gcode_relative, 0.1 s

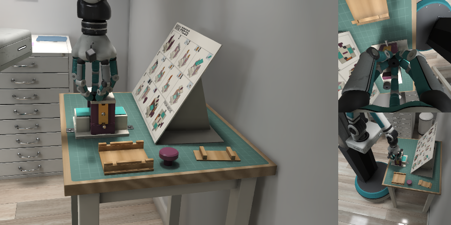R 397 7 122, 0 0 -100, -71 71 0, 24, tips 0 -21 146, 16 -6 147, 11 15 147, -12 16 147, -21 -6 147. Base. Camera 594 -854 411, -1 94 -35, 100 3 7

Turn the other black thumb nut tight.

G91 G1 X-0.2 Y0.8 Z0.6 A0.0 B0.0 C-10.9 S4.7
M100 (thumb) 0.0 5.1 -3.3
M100 (index) -8.5 1.8 -5.1
M100 (middle) -4.7 -6.9 -5.6
M100 (ring) 4.0 -6.7 -5.0
M100 (little) 8.2 2.0 -5.1
